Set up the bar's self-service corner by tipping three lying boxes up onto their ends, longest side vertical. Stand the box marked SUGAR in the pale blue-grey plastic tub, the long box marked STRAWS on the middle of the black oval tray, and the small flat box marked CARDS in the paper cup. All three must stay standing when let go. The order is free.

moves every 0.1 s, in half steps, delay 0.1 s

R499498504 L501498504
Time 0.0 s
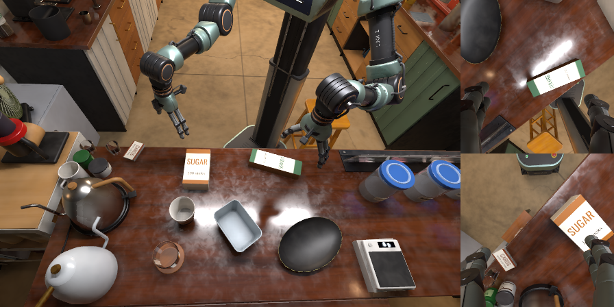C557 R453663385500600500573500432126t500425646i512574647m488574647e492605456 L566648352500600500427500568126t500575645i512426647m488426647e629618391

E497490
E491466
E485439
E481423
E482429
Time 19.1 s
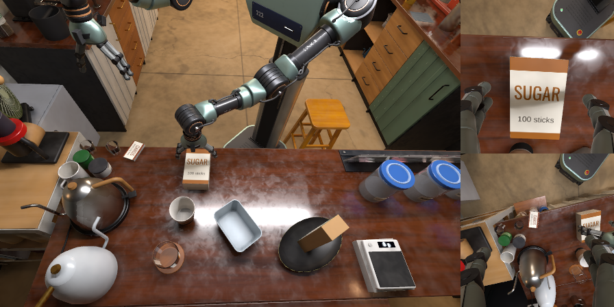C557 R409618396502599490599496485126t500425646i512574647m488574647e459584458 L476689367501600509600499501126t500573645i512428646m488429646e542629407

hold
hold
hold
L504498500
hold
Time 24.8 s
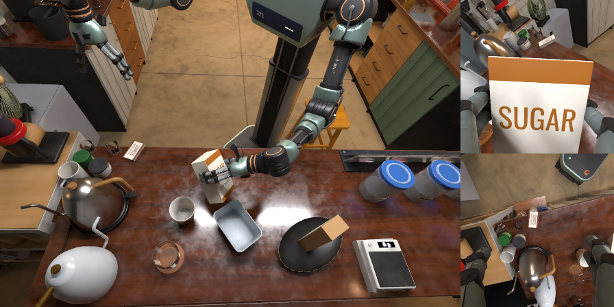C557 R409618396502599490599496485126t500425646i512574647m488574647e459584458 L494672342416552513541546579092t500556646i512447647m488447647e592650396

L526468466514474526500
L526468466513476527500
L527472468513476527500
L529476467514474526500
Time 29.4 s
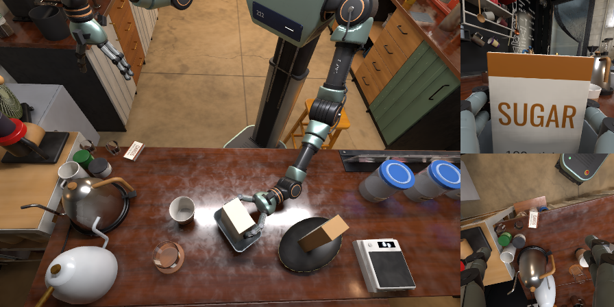C557 R409618396502599490599496485126t500425646i512574647m488574647e459584458 L517688304417493445445500584099t500559645i512443647m488443647e597652398

Lt500509500i500490500m500490500
Lt500506500i500493500m500493500
Lt500502500
hold
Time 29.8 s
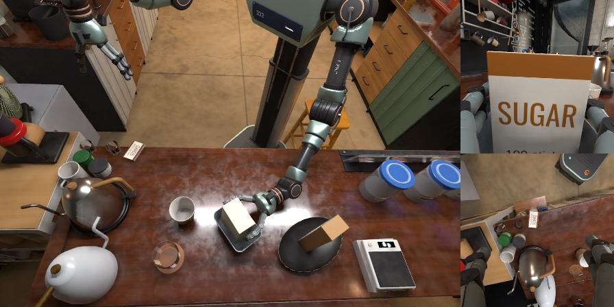C557 R409618396502599490599496485126t500425646i512574647m488574647e459584458 L517688304417493445445500584117t500568645i512434647m488434647e598652398

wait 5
L499496503
hold
hold
Rt500501500i500499500m500499500 L500492504
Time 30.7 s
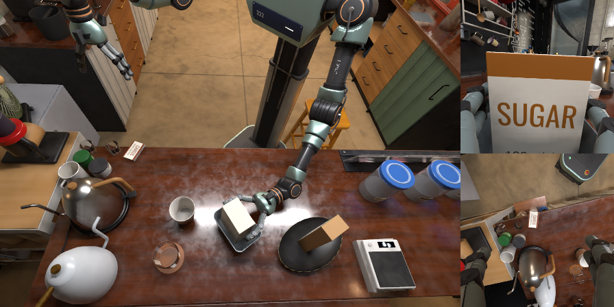C557 R409618396502599490599496485126t500425646i512574647m488574647e459584458 L517688304417493445445500584117t500568645i512434647m488434647e598652398

Rt500509500i500491500m500491500 L500468504
Rt500512500i500488500m500488500 L502440504
Rt500511500i500489500m500489500 L502416504
Rt500508499i500490499m500490499 L501400502
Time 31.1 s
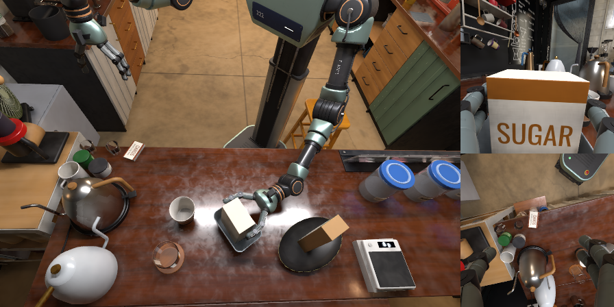C557 R409618396502599490599496485111t500435646i512563647m488563647e459584458 L517680304417493445445500584117t500568645i512434647m488434647e602653400

Rt500506500i500489500m500489500 L498392490498502501500
Rt500506500i500489500m500489500 L493392479
Rt500506500i500488500m500488500 L487396466498506501500
Rt500507500i500489500m500489500 L483398459497508499500
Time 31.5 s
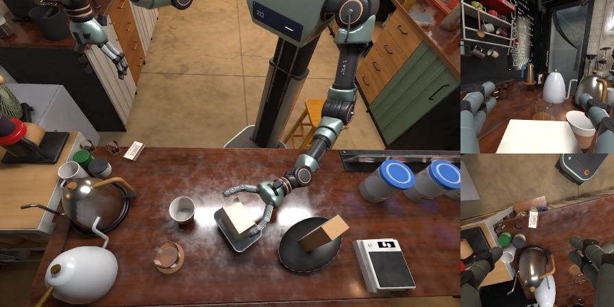C557 R409618396502599490599496485090t500443646i512551647m488551647e459584458 L516658301416492446446501584117t500568645i512434647m488434647e610652399

Rt500508500i500496500m500496500 L484396457497510499500
Rt500509500i500496500m500496500 L485396458499510498500
Rt500509500 L486394460500512496500
Rt500501500i500496500m500496500 L486396465503512492500
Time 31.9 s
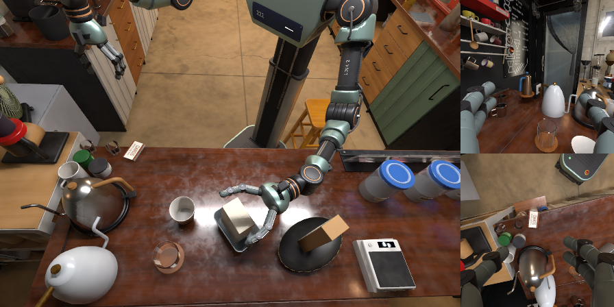C557 R409618395502599490599496485073t500453646i512543647m488543647e459584458 L512637292412493453452503588117t500568645i512434647m488434647e608645388

Rt500511499i500487498m500487498 L487394466504512489500
Rt500503500i500499500m500499500 L485390467508512488500
Rt500513498i500493499m500493499 L484388470510510484500
Rt500498500i500506501m500506501 L486390474514508483500
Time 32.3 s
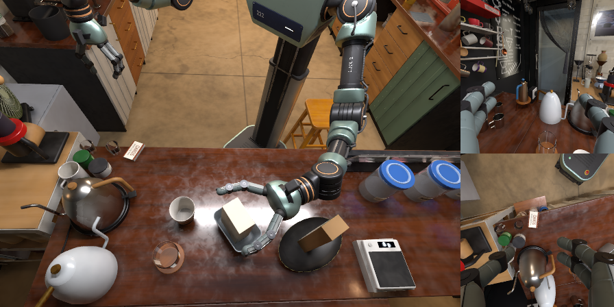C557 R409618396502599490599496485059t500460646i512536646m488536646e459584458 L508615284408502461461503592117t500568645i512434647m488434647e603634376

L486386475516504482500
L486390480516502482500
L486386484515500480500
L485388487515498480500
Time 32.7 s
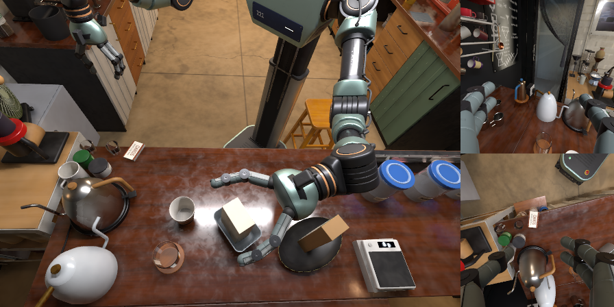C557 R409618395502599490599496485064t500459645i512540647m488540647e459584458 L505593278408518465464498593117t500568645i512434647m488434647e593618365

L486384489515496480500
L488384492516494482500
L490392498514492483500
L491406500511492486500
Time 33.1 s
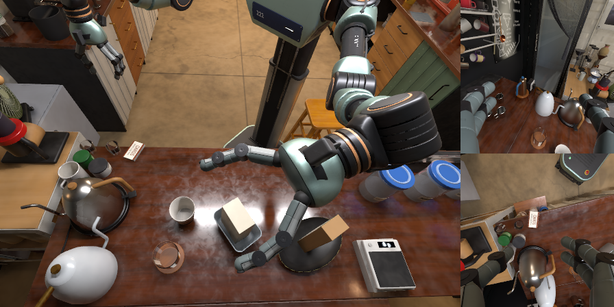C557 R409618395502599490599496485065t500459645i512541647m488541647e459585458 L503570275413534465460492592117t500568645i512434647m488434647e580595359

L495438503507494490500
L500478504
hold
hold
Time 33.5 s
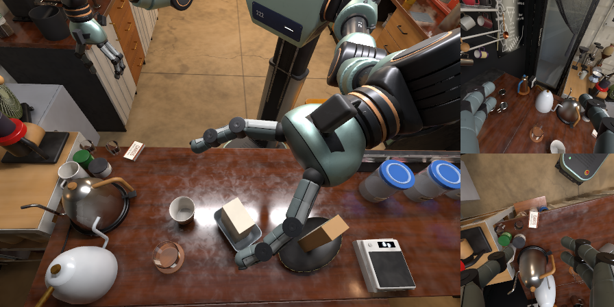C557 R409618396502599490599496485065t500459645i512541647m488541647e459585458 L501560275416541464457491590117t500568645i512434647m488434647e574577360

hold
hold
L502496508
L502498510
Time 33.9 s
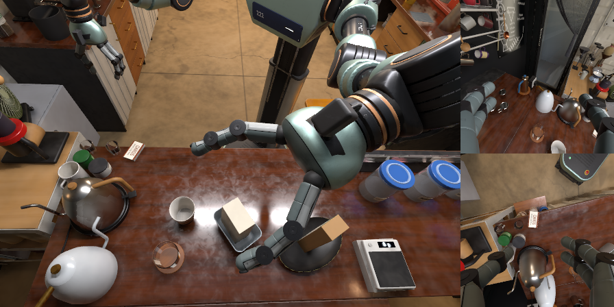C557 R409618395502599490599496485065t500459645i512541647m488541647e459584458 L502560275416541464457491590117t500568645i512434647m488434647e574578360

hold
hold
hold
hold
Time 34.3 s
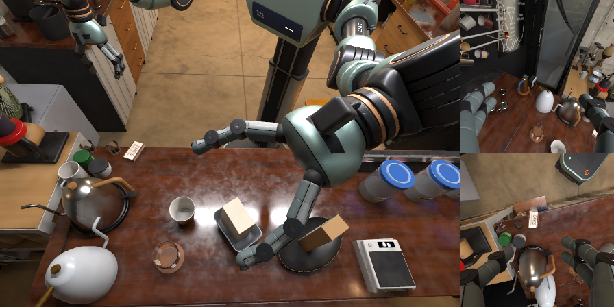C557 R409618396502599490599496485065t500459645i512541647m488541647e459585458 L502560275416541464457491590117t500568645i512434647m488434647e574579360

R503504505 L501502506
R503512505e500504500 L501510506e496506502
R503520505e500514500 L500520504e496514502
R504528505e500522500 L500528504e496522502
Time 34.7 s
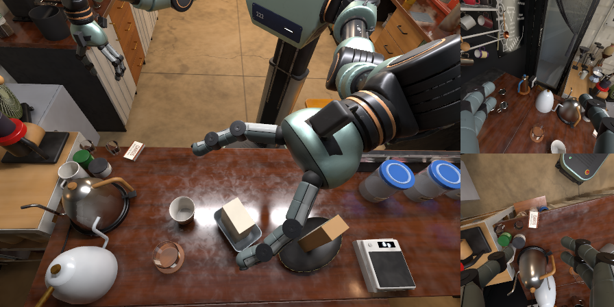C557 R409620396502599490599496485065t500459645i512541647m488541647e459586458 L502562275416541464457491590117t500568645i512434647m488434647e574580360

R503532505e500526500 L500530504e496530502
R503542507e500536500 L503542505e498538501
R503548505e498540501 L503546505e498544501
R503556505e500546500 L503554505e500550500
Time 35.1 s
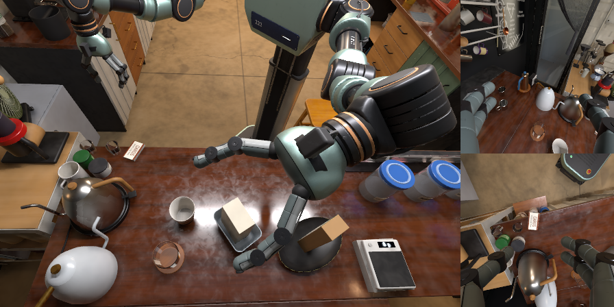C557 R409628396502599490599496485065t500459645i512541647m488541647e459593458 L502570275416541464457491590117t500568645i512434647m488434647e574587360

R503548505e500540500 L502548504e498544501
R503542505e500536500 L502544504e498540501
R503540505e500536500 L501538506e498538501
R503540507e500532500 L501538506e496536500
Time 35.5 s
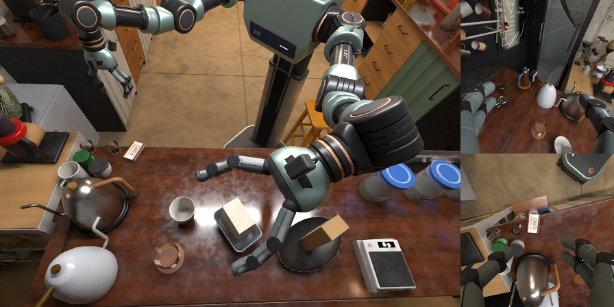C557 R409639395502599490599496485065t500459645i512541647m488541647e459604458 L502581275416541464457491590117t500568645i512434647m488434647e574598360

R503534505e500528500 L501532506e496530502
R503538505e500532500 L500538504e496534502
R503538505e500532500 L502538504e496534502
R503542505e500536500 L502542504e498538501
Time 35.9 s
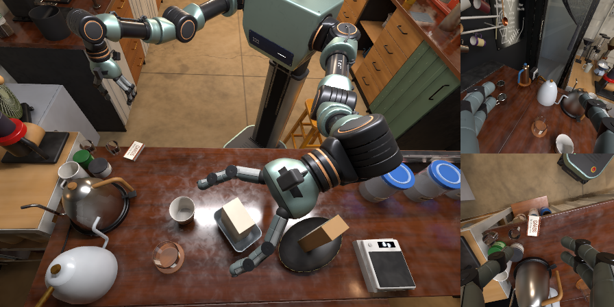C557 R409647396502599490599496485065t500459645i512541647m488541647e459612458 L502589275416541464457491590117t500568645i512434647m488434647e574607360

R503538505e500532500 L503536505e498534501
R503536505e500530500 L501534506e496530502
R503540505e500534500 L501538506e496538500
R504546505e500538500 L500546504e496544500
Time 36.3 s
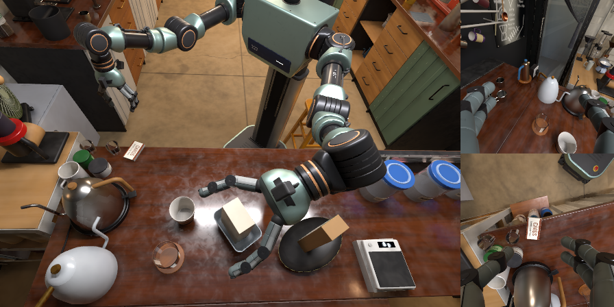C557 R409656396502599490599496485065t500459645i512541647m488541647e459621458 L502598275416541464457491590117t500568645i512434647m488434647e574615360

R502544504e500536500 L502544504e498540501
R502544504e500538500 L502542504e498538501
R503540505e500536500 L502540504e498536501
R503536505e500530500 L500534504e496534500
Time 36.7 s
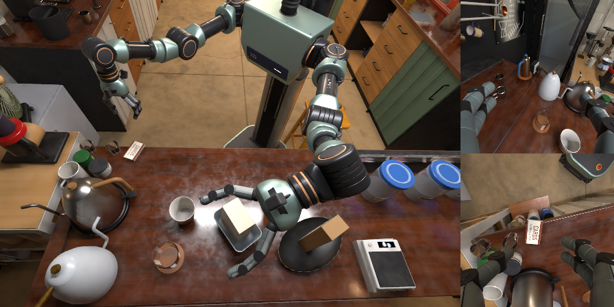C557 R409665396502599490599496485065t500459645i512541647m488541647e459630458 L502608275416541464457491590117t500568645i512434647m488434647e574625360

R503536505e500530500 L501536506e496534502
R503542505e500536500 L503540505e498538501
R503542505e500536500 L502542504e498538501
R502536504e500532500 L502536504e498532501
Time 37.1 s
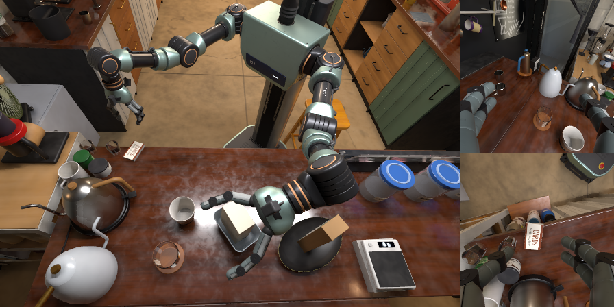C557 R409674396502599490599496485065t500459645i512541647m488541647e459639458 L502616275416541464457491590117t500568645i512434647m488434647e574633360

R502536504e500532500 L500536504e496534502
R504542505e500538500 L500540504e496538502
R504542505e500536500 L500540504e496538500
R502540504e500534500 L502540504e498538501
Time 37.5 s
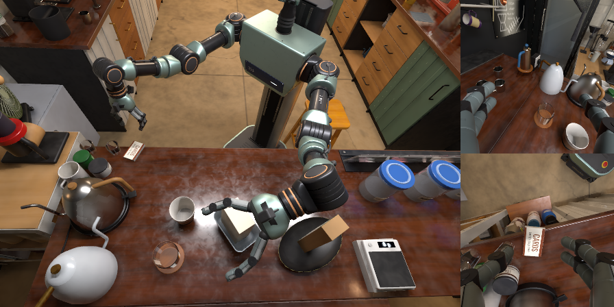C557 R409683396502599490599496485065t500459645i512541647m488541647e459648458 L502625275416541464457491590117t500568645i512434647m488434647e574642360

R502542504e498536501 L502542504e498542501
R503542505e498538501 L502542504e498540501
R503542505e500538500 L500540504e498538501
R503538505e500532500 L501536506e498534501
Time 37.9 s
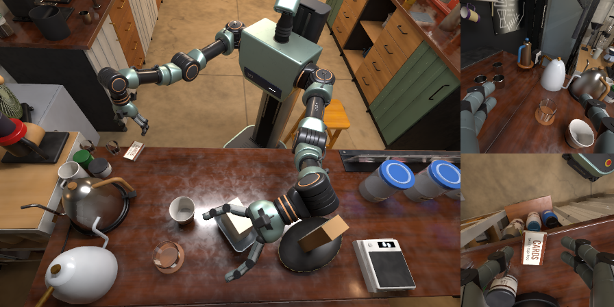C557 R409692396502599490599496485065t500459645i512541647m488541647e459657458 L502634275416541464457491590117t500568645i512434647m488434647e574651360

R502530504e500524500 L502528504e498528501
R502528504e498522501 L502526504e498524501
R503526505e498522501 L502524504e496524502
R503518505e498516501 L500518504e495516503
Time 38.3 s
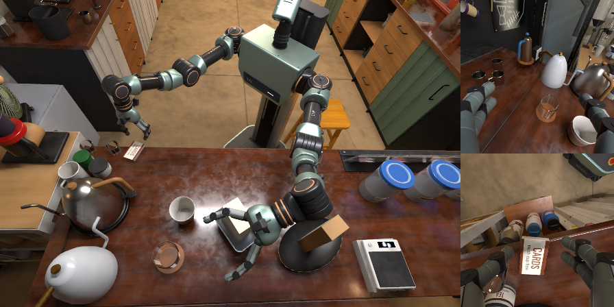C557 R409699396502599490599496485065t500459645i512541647m488541647e459664458 L502641275416541464457491590117t500568645i512434647m488434647e574658360

R502510504 L500510504
hold
hold
L503500505
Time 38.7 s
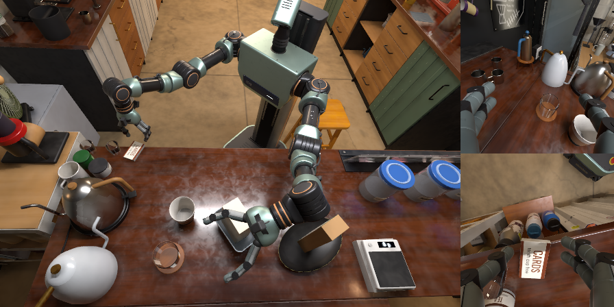C557 R409701396502599490599496485065t500459645i512541647m488541647e459666458 L502643275416541464457491590117t500568645i512434647m488434647e574661360

hold
hold
R500526500
R498548496 L502498504
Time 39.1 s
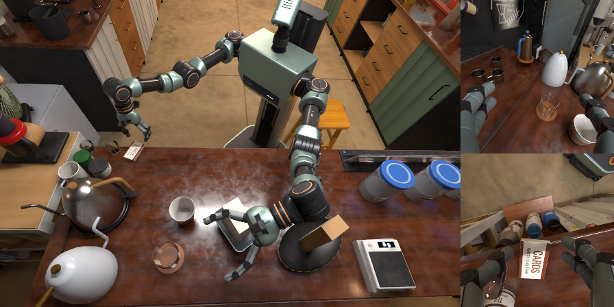C557 R409701395502599490599496485065t500458645i512541647m488541647e459667458 L502643275416541464457491590117t500568645i512434647m488434647e574661360

R499550498
R501536502
R503522505
hold
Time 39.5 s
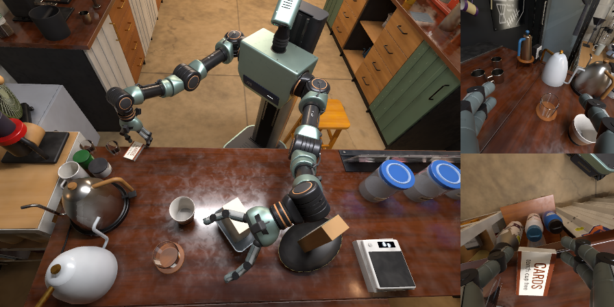C557 R409711394502599490599496485065t500458645i512541647m488541647e460670458 L502643275416541464457491590117t500568645i512434647m488434647e574661360

hold
hold
Rt500504500i500496500m500496500
Rt500512500i500488500m500488500
R502502504500500500500t500512500
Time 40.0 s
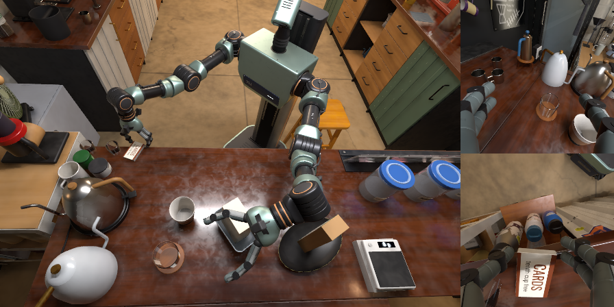C557 R409711394503599490599496485062t500460646i512539647m488540647e460671458 L502643275416541464457491590117t500568645i512434647m488434647e574661360

Rt500506500i500490500m500488500
R500502504t500499500m500500499
Rt500513497i500492498m500490498
Rt500527491i500484494m500480495
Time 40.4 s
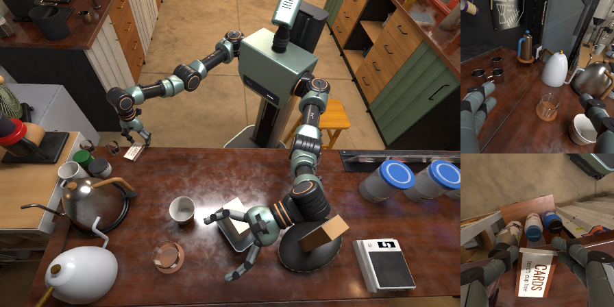C557 R409711394503599490599496485048t500467646i512528647m488536647e459671458 L502643275416541464457491590117t500568645i512434647m488434647e574661360

Rt500535485i500477491m500471492
Rt500531487i500483494m500469492
Rt500529488i500489497m500463490
Rt500524491i500498500m500465492
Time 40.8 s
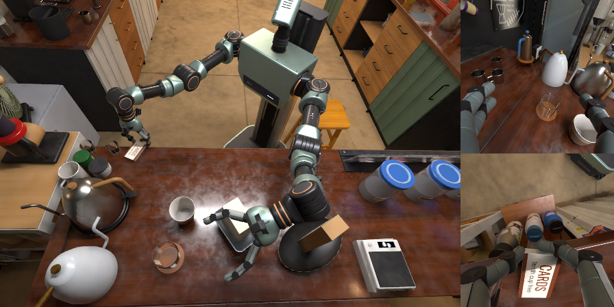C557 R408711395503599490599496485030t500476643i512506639m488541647e459671458 L502643275416541464457491590117t500568645i512434647m488434647e574661360

Rt500521493i500502502m500467493
Rt500518494i500505503m500469494
R504498505499502498500t500515496i500507503m500472495
R507486501495512494500t500513496i500506502m500474496
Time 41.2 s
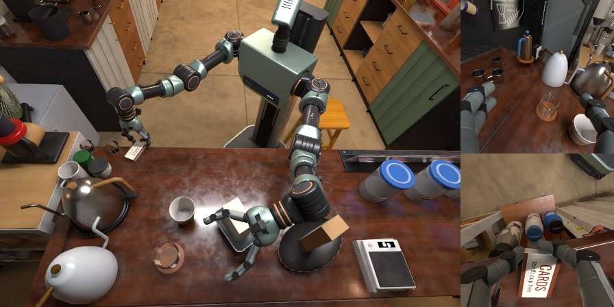C557 R409711395503599490599496485031t500475644i512508641m488540647e459671458 L502643275416541464457491590117t500568645i512434647m488434647e574661360

R510472498491524486500t500512497i500505502m500476496
R514464496489530481500t500511497i500504501m500477496
R520466495487530477500m500473495
R524472491489528476500m500474495
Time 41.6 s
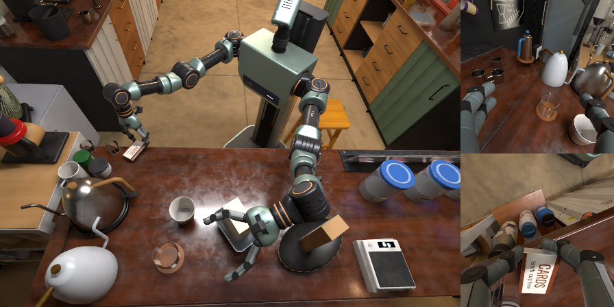C557 R411706393511598483594484469036t500474645i512514643m488539647e458668459 L502643275416541464457491590117t500568645i512434647m488434647e574661360

R528476489490526474500
R531476486490526474500t500514496
R533478485490526474500
R535480481491524471500
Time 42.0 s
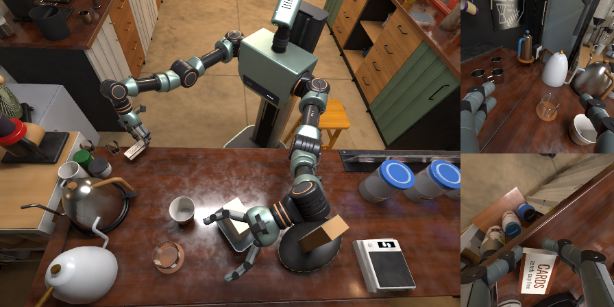C557 R417701389524593472581465454036t500473645i512515643m488538647e457667460 L502643275416541464457491590117t500568645i512434647m488434647e574661360

R537482481493524470500
R538480478495524469500
R539482475495522469500
R538482473495522469500
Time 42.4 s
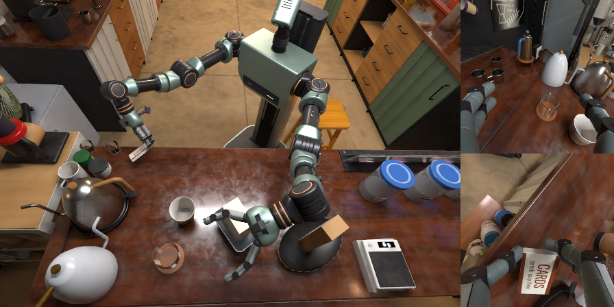C557 R424697384538585462562447443036t500473645i512515643m488538647e456668461 L502643275416541464457491590117t500568645i512434647m488434647e574661360

R538482473496524471500
R538480473497524470500
R538480472497522470500
R537478470497522469500
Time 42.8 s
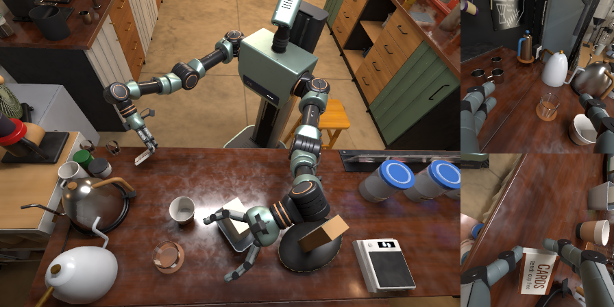C557 R432693377548574453539434435036t500473645i512515643m488538647e457670460 L502643275416541464457491590117t500568645i512434647m488434647e574661360

R536478468497522469500
R535476466498522468500
R532474465499522470500
R533472463501524469500
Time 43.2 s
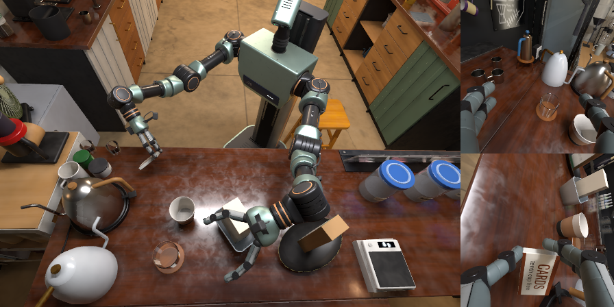C557 R439688368555562444512428432036t500473645i512515643m488538647e459672459 L502643275416541464457491590117t500568645i512434647m488434647e574661360

R533472461501524469500
R532470459501522469500
R532472459500522471500
R531468457500522471500
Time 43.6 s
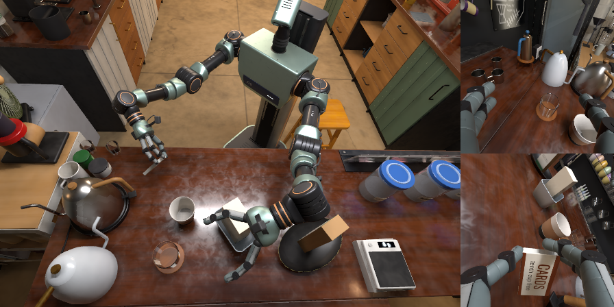C557 R446682359558549435484429432036t500473645i512515643m488538647e462673456 L502643275416541464457491590117t500568645i512434647m488434647e574661360

R530468455499522470500
R529464453501524469500
R531466453501524469500
R532464450500522471500
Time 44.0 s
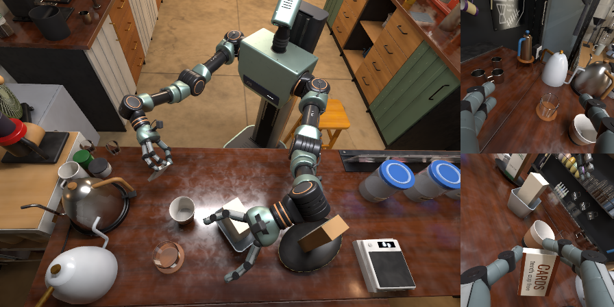C557 R452675348556537426458436436036t500473645i512515643m488538647e465674454 L502643275416541464457491590117t500568645i512434647m488434647e574661360

R534464449499522470500
R534462449499524470500
R536466448499524470500
R536470448499522470500
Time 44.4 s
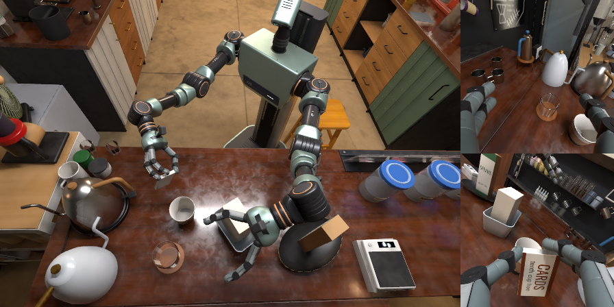C557 R458668336550526417435448445036t500473645i512515643m488538647e470673450 L502643275416541464457491590117t500568645i512434647m488434647e574661360

R538476449499522470500
R537484452497524470500
R536492455497524470500
R535506457499524470500
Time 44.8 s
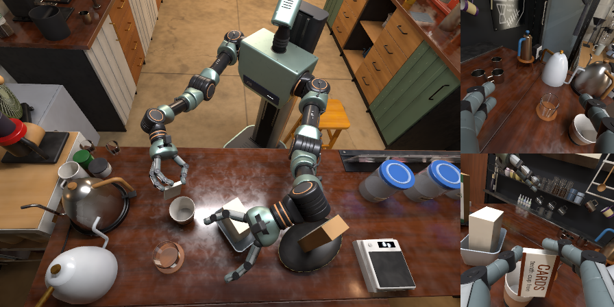C557 R466664324540515409417465458036t500473645i512515643m488538647e477674446 L502643275416541464457491590117t500568645i512434647m488434647e574661360

R532514463499522474500
R519514480499516483500
hold
hold
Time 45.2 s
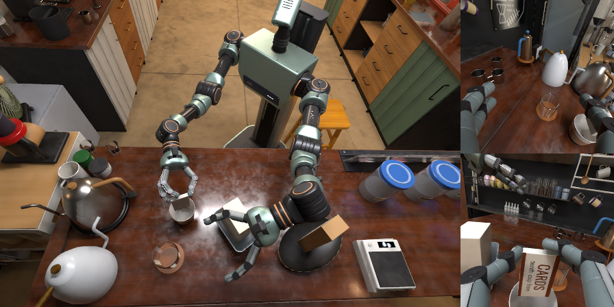C557 R471666316529509405407479469036t500473645i512515643m488538647e485678444 L502643275416541464457491590117t500568645i512434647m488434647e574661360

R501496506
R502502504
R499520503502500499500
R495542503502502499500
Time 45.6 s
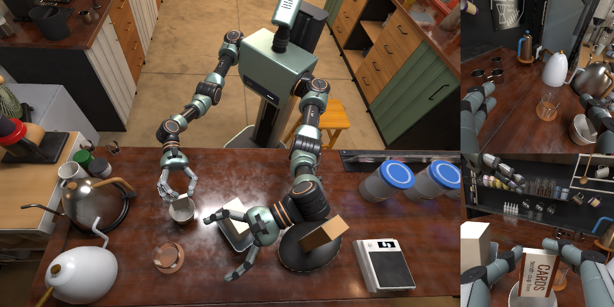C557 R470667316529509405407479469036t500473645i512515643m488538647e485679444 L502643275416541464457491590117t500568645i512434647m488434647e574661360

R494556505
R498560505
R501556506
R503550505
